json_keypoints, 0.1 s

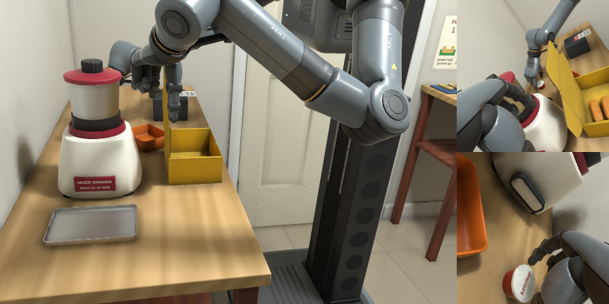R 652 -108 40, 36 -19 -91, 39 92 -3, 44, tips 17 5 124, 27 88 125, 6 44 75, -13 40 67. L 486 265 229, 2 -15 -99, -43 89 -15, 56, tips 17 3 124, 28 -96 125, 6 -44 75, -13 -40 67. Base. Camera 518 987 462, -21 -88 -42, -98 20 5
{"right": {"points": [608.3, -85.7, 149.1, 639.4, -138.0, 40.8, 664.6, -78.8, 38.5], "thumb": [16.6, 4.9, 123.7], "index": [27.3, 87.5, 125.3], "middle": [5.6, 43.9, 74.9], "ring": [-13.1, 40.2, 66.6]}, "left": {"points": [482.5, 283.6, 347.8, 469.3, 299.4, 223.6, 501.7, 231.3, 234.9], "thumb": [16.6, 3.0, 123.6], "index": [28.0, -95.9, 125.4], "middle": [5.6, -43.6, 74.8], "ring": [-13.1, -40.3, 66.9]}, "base": [0.0, 0.0, 0.000]}

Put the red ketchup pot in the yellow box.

{"right": {"points": [607.5, -85.7, 135.9, 639.2, -137.6, 27.6, 664.1, -78.3, 25.6], "thumb": [16.7, 4.5, 123.7], "index": [27.1, 87.8, 125.3], "middle": [5.6, 43.9, 75.0], "ring": [-13.1, 40.2, 66.7]}, "left": {"points": [482.6, 283.7, 347.7, 469.3, 299.5, 223.5, 501.8, 231.3, 234.8], "thumb": [16.8, 3.2, 123.6], "middle": [5.6, -43.6, 74.4], "ring": [-13.2, -40.4, 67.1]}}
